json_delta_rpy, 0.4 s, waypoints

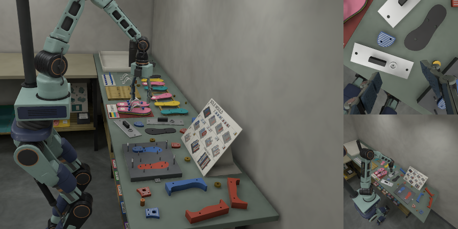R 447 71 925, 0 -1 -100, 80 -60 1, 77. Base. Camera 169 -1477 1559, 25 87 -41, 97 -24 8

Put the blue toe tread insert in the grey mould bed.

{"arm": {"position": {"x": 10.9, "y": 69.4, "z": -112.3}, "rotation": {"roll": 0.4, "pitch": 0.2, "yaw": 1.0}}, "base": {"forward": 0.0, "left": -0.1, "turn_left": 0.0}}
